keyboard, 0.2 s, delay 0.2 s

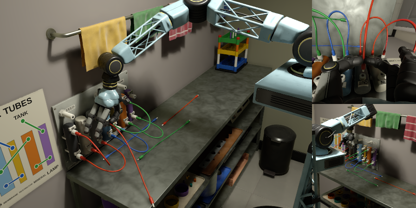R -235 654 1069, -13 99 -6, -55 -12 -82, 0, tips 0 -14 158, 30 103 172, 0 10 160, -30 103 172. Base. Camera 867, -2 46 89, 100 4 0

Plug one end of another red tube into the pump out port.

> a4 f1 w3 index 0 -1 1 ring 0 -1 1
